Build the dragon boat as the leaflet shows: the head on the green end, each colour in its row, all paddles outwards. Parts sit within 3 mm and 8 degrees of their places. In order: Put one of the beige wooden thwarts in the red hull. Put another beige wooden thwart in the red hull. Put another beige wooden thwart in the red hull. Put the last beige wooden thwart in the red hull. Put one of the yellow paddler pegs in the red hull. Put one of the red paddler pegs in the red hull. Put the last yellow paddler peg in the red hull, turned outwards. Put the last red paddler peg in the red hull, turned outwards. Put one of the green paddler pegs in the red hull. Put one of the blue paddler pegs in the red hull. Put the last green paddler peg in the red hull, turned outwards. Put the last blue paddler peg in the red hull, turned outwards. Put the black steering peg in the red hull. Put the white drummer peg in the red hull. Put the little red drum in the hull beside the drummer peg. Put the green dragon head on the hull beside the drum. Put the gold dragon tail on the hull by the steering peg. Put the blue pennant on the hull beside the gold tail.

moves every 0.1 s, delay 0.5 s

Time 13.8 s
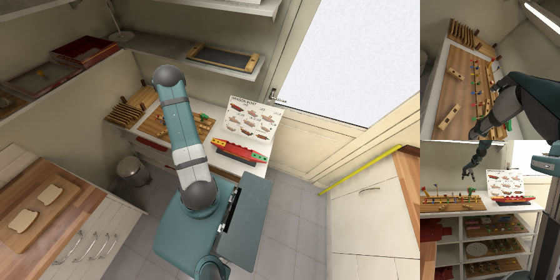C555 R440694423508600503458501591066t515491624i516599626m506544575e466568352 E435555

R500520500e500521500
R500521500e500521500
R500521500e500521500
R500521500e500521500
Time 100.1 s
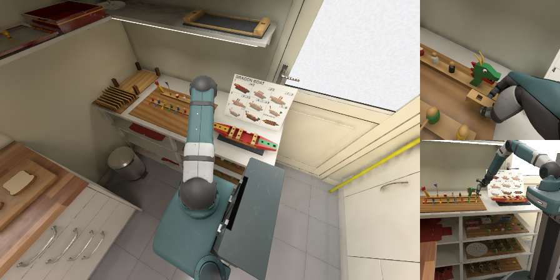C555 R489691457470594516545499589009t515531624i515565625m506544568e491578361 E435555

R526489456499506500500
R527496455499506500500
R527500455499506500500
R527501455499507500500
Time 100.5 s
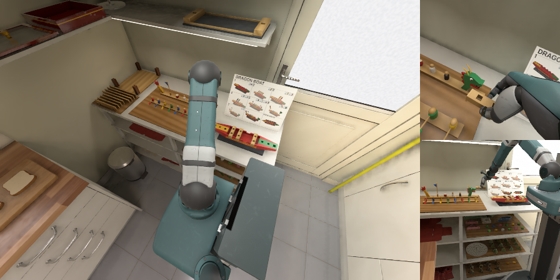C555 R496674445471594518550499587009t515531624i515565625m506544565e494560351 E435555

R528501454500508500500
R528500454500508500500
R528500454499508500500
R528502454499509500500
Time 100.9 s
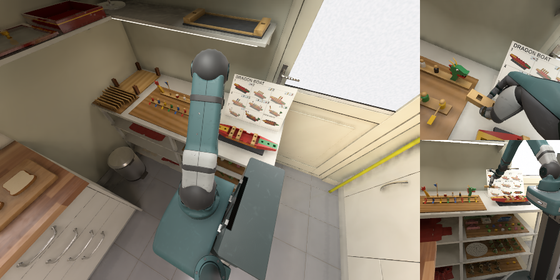C555 R507671426472594520557500582009t515531624i515565625m506545563e498550341 E435555

R528506455499509500500
R528512456499510500500
R525521460499509500500
R522531464500508500500
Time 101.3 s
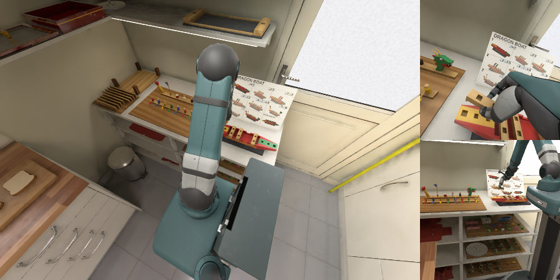C555 R518671407475594523567500574009t515531624i515565625m506545563e503544332 E435555

R519537472500507499500
R515539478500506500500
R511535483499504500500
R508528488500503500500
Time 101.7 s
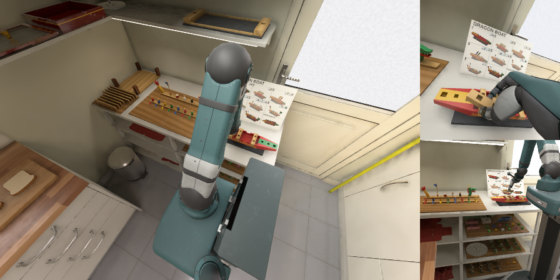C555 R529676388478594526577500564009t515531624i515565625m506545563e509544329 E435555

R506519492500502500500
R504511495500501500500
R502505497
hold
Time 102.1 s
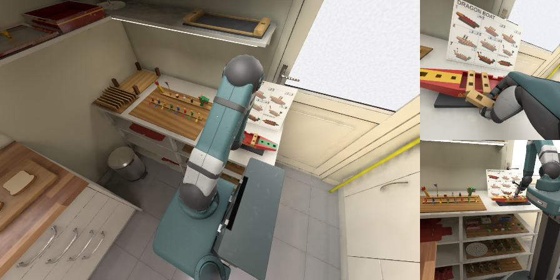C555 R535692378480594528582500557009t515531624i515565625m506545563e520555338 E435555

R500500499500500500500
hold
hold
B505500500
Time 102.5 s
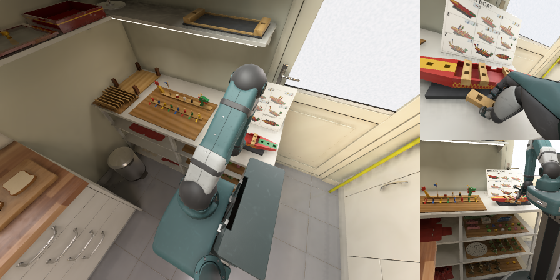C555 R536697376481594528583500555009t515531624i515565625m506545563e523561341 E435555

B515500500
B525500500
B535500500
Rt500509498m500500499 B544500501
B552500501
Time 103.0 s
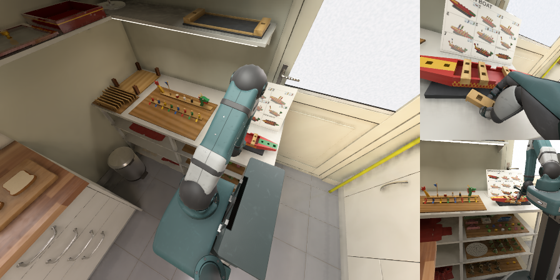C555 R536697376481594528583500555009t515531624i515565625m506545563e523561341 E435555

B557500501
B562500501
B565500501
B568500501
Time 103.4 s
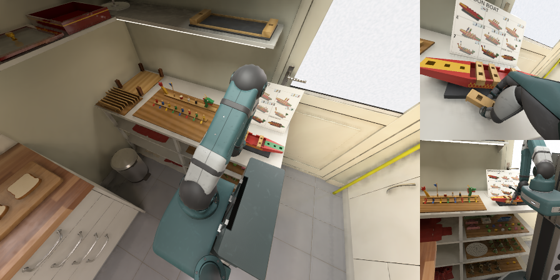C555 R536697376481594528583500555009t515531624i515565625m506545563e523561341 E435555

B568500501
B565500500
B562500500
B557500501
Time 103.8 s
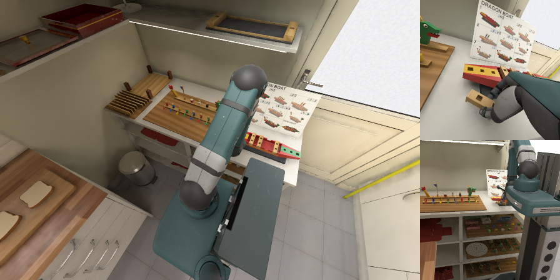C555 R536697376481594528583500555009t515530624i515565625m506545562e523561341 E435555

B551500501
B543500500
B534500500
B524500501
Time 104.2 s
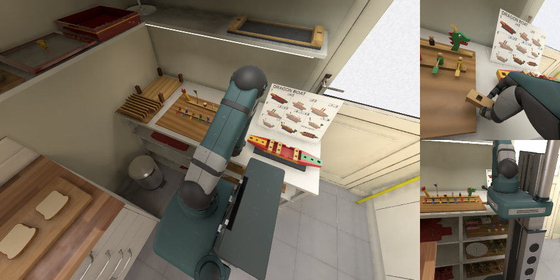C555 R536697376481594528583500555009t515530624i515565625m506545562e523561341 E435555

R501499500 B514500500
hold
hold
hold
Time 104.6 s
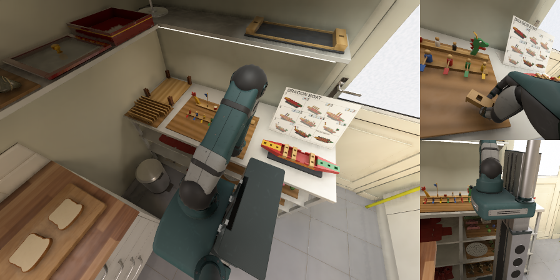C555 R537697376481594528583500555009t515530624i515565625m506545562e524561341 E435555

hold
hold
hold
R505501506
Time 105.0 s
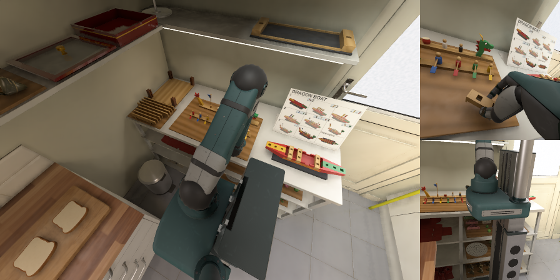C555 R537697376481594528583500555009t515530624i515565625m506545562e523561341 E435555

R509503513500499499500
R510507515
R509508514501499499500
R506509508501500499500
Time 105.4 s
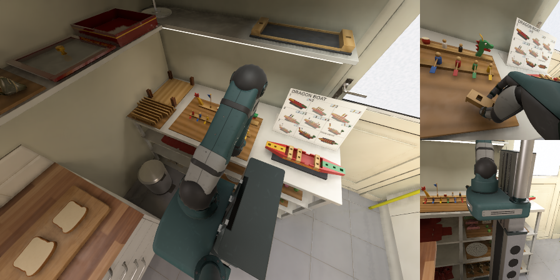C555 R536697376481594528583500555009t515530624i515565625m506545562e523561341 E435555

R502508502
R501505500
hold
hold
